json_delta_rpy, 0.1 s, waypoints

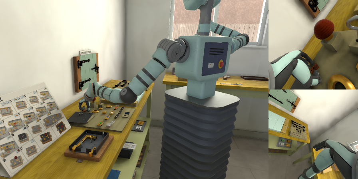R 367 -424 415, -1 0 -100, 100 0 -1, 81, tips 13 -10 103, 18 89 104, 3 90 105. L 485 507 -2, 0 0 -100, -90 -43 0, 12, tips 15 -22 90, 14 -57 92, 6 -36 62. Base. Camera -632 953 478, 77 -59 -27, -60 -80 2

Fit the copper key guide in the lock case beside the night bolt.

{"right": {"position": {"x": -0.5, "y": 0.4, "z": 0.3}, "rotation": {"roll": -0.1, "pitch": -0.2, "yaw": 0.0}}, "left": {"position": {"x": 0.4, "y": 0.6, "z": 0.4}, "rotation": {"roll": 0.2, "pitch": 0.4, "yaw": 0.0}, "grip": 0.11, "thumb": {"thumb_x": 0.0, "thumb_y": -3.0, "thumb_z": 0.0}, "index": {"index_x": 0.0, "index_y": 3.0, "index_z": 0.0}, "middle": {"middle_x": 0.0, "middle_y": 0.1, "middle_z": 0.0}}}
